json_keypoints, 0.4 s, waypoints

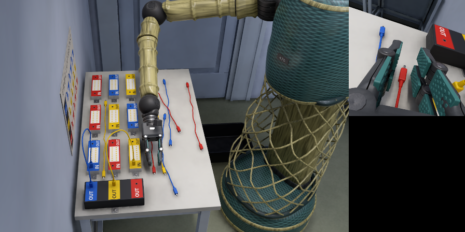R 804 -25 52, 43 81 -39, 88 -47 0, 26. Camera 1385 810 1219, -46 -58 -68, -81 59 4
{"arm": {"points": [751.7, -122.3, 99.7, 783.2, -14.2, 52.3, 823.8, -35.7, 52.5]}}

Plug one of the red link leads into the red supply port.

{"arm": {"points": [753.3, -119.9, 81.5, 786.1, -13.4, 31.2, 826.2, -35.8, 31.0]}}
